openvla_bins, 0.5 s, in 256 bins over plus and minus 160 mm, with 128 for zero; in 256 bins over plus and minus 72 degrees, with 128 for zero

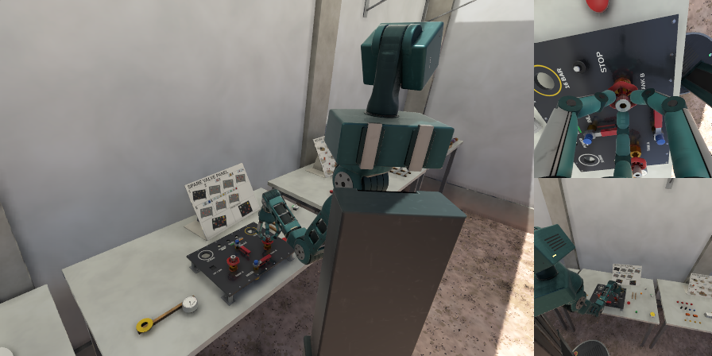R 4 262 1279, -3 91 41, 10 42 -90, 25, tips 0 -21 152, 18 10 152, -18 11 152. Base. Camera 899, 4 -91 -42

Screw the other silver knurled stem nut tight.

128 128 128 126 174 148 29 128 129 128 124 126 128 128 128 128 128 128 128
